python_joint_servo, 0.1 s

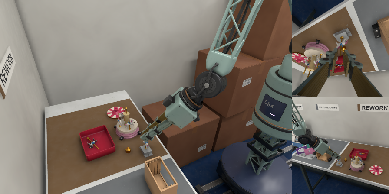R joints -8 47 115 -112 28 153, 883 -34 104, 50 -37 -79, 60 80 0, 18. Torso joints 160. Camera 1135 501 668, -35 -76 -54, -91 42 0
arm.servo_j([-0.132, 0.812, 2.012, -1.958, 0.482, 2.662])
arm.gripper.move(0.018)
torso.move(0.160)

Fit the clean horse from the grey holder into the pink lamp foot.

arm.servo_j([-0.132, 0.812, 2.014, -1.960, 0.484, 2.664])
arm.gripper.move(0.000)
